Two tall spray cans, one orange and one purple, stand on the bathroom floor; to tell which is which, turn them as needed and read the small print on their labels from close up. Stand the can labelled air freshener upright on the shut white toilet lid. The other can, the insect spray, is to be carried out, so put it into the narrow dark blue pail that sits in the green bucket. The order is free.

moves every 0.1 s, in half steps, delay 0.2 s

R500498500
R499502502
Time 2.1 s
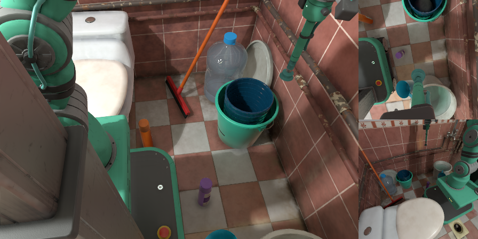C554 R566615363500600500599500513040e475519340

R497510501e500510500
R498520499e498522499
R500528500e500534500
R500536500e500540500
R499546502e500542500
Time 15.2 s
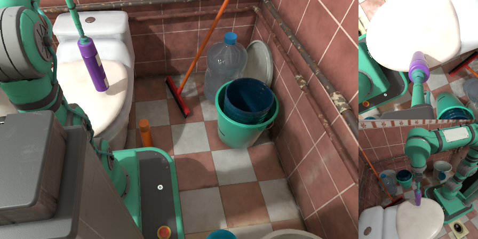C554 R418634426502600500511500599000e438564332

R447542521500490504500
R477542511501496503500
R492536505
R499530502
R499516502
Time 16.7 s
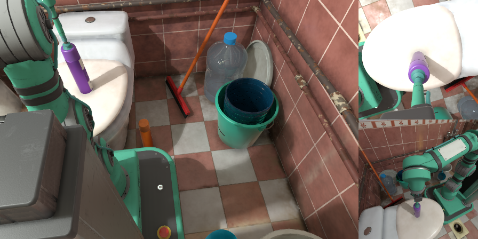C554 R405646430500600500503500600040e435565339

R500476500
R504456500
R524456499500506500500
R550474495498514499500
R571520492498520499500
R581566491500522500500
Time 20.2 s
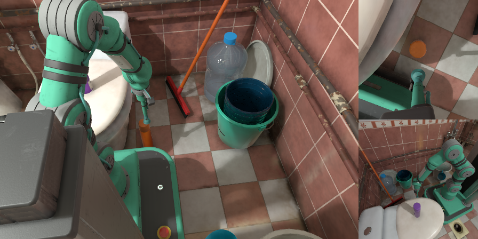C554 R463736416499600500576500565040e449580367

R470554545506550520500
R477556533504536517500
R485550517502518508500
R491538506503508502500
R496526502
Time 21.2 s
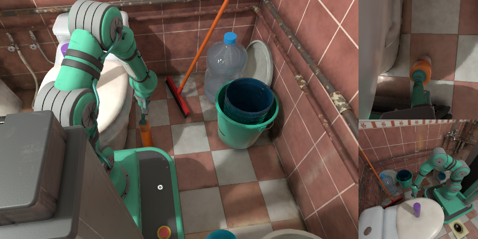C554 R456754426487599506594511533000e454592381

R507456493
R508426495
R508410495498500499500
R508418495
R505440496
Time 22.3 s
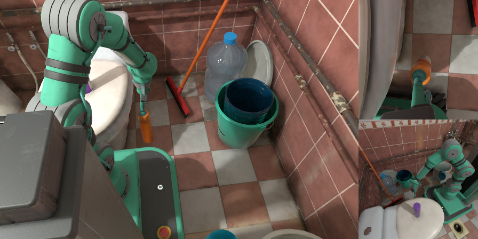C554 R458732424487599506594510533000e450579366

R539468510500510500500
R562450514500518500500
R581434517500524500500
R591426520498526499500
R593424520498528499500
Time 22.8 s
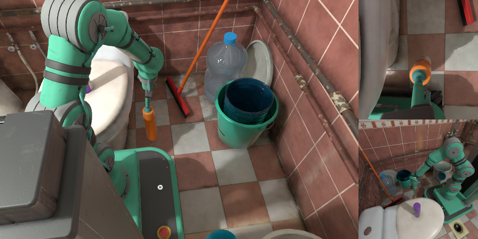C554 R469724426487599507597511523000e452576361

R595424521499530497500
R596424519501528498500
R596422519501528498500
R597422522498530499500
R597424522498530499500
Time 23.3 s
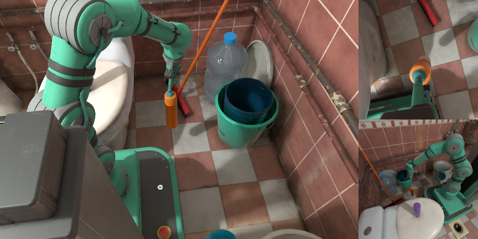C554 R495703431490599509599511496000e458574358

R595424521501528498500
R595422521501528498500
R595422521501530498500
R596424519501530498500
R598426520501528498500
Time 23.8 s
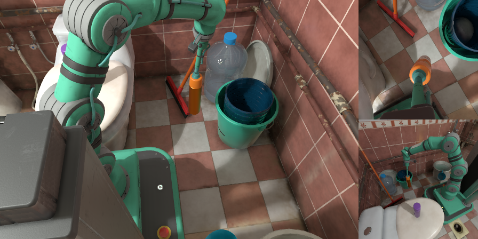C554 R521682437493599510595510469000e467576362

R601432522501528498500
R603442523501530498500
R601462522501528498500
R596478519501526498500
R587490518501524498500
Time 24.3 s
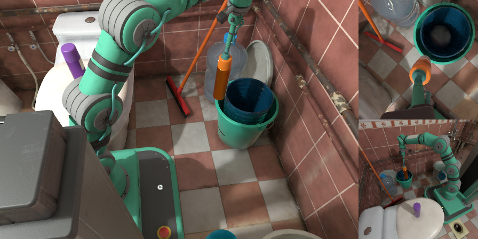C554 R549664442496599511582510444000e483584370

R578500518501522498500
R571510518503518499500
R569514517504516498500
R562516514501516498500
R548514510501512498500
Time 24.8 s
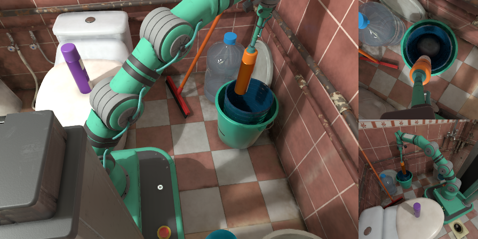C554 R571663447498599512569510428000e499601379

R525508506
hold
hold
hold
hold
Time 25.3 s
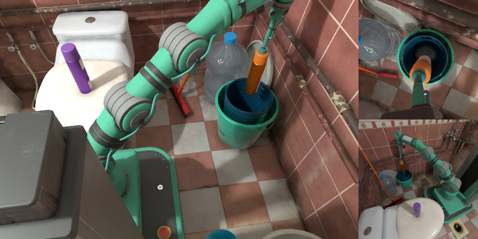C554 R579666448500599513564510424000e504608381

R501522503
R501550503
R502580501
R502598501
R500614500
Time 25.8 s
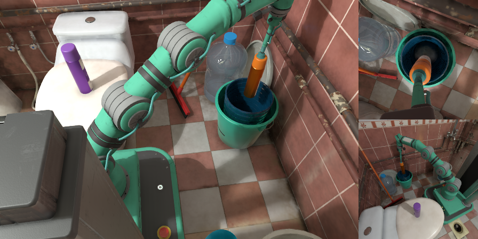C554 R579676448500599513564510424000e503607381

R500618500
R500620500
R500620500
R500620500
R500620500
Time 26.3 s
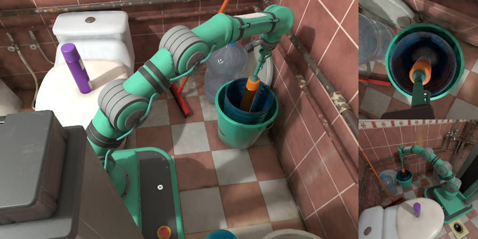C554 R580709448500599513564510424000e505613382

R500618500
R500614500
R500598500
R500576500
R502550501
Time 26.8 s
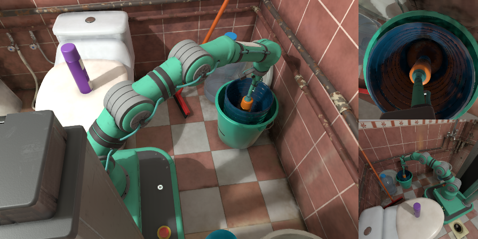C554 R579741448500599512564510424000e509626385

R502532501
R500524500
R500524500
hold
R498506499
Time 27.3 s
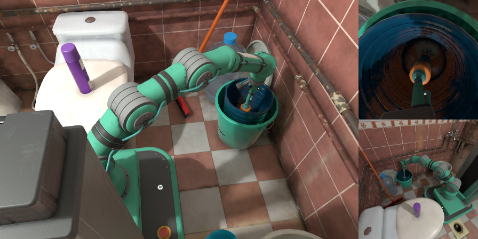C554 R580751449500599513564510424000e511632387

hold
hold
R498508499500500500530
hold
hold
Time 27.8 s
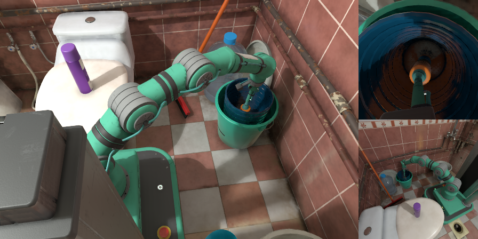C554 R580751449500599513564510424000e511632387

hold
hold
hold
R500494500
R502478501
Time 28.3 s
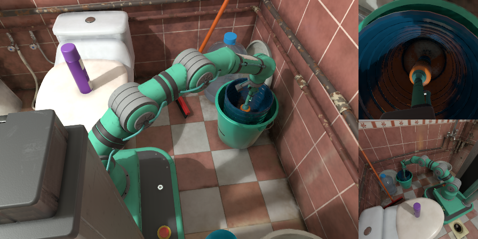C554 R580752448500599513564510424040e511633387

R503456502
R502430501
R500412500
R500396500
R497390498
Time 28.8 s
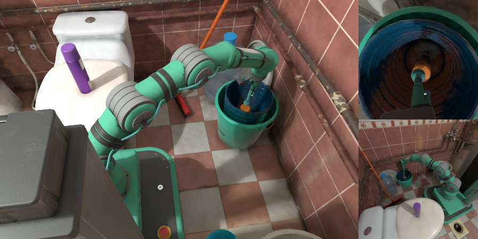C554 R580739449501599513564510424040e509625385

R487390490
R478396482
R464410471
R453432462
R455452463
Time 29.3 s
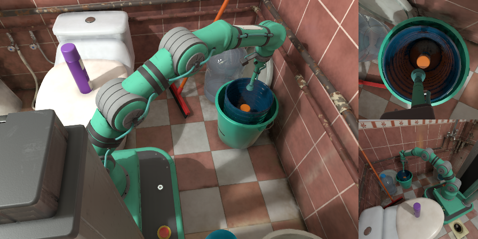C554 R575711445501599513564510424040e501607379

R467468470
R482484484
hold
hold
hold
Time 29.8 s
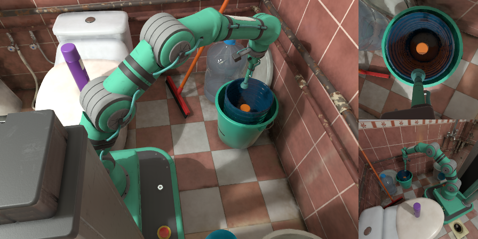C554 R568704439501599513564510424040e495597374

hold
hold
hold
hold
hold
hold
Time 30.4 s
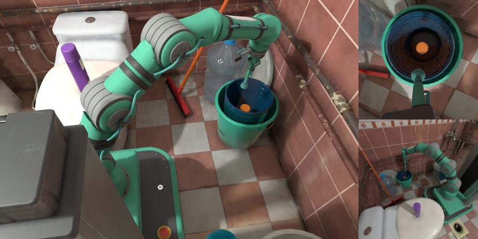C554 R568704439500599513564510424040e495598374

hold
hold
hold
hold
hold
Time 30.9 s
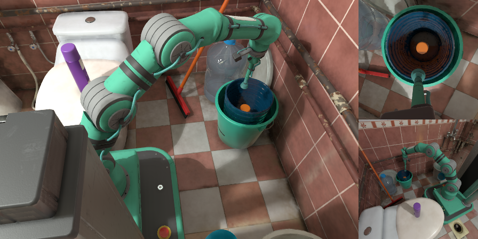C554 R568704439500599513564510424040e495598374

hold
hold
hold
hold
hold
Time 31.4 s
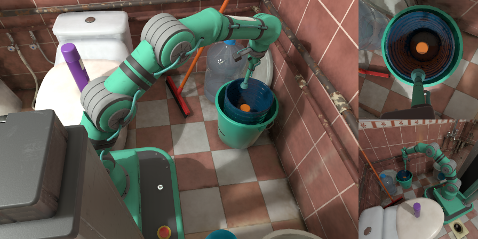C554 R568704439500599513564510424040e495598374

done
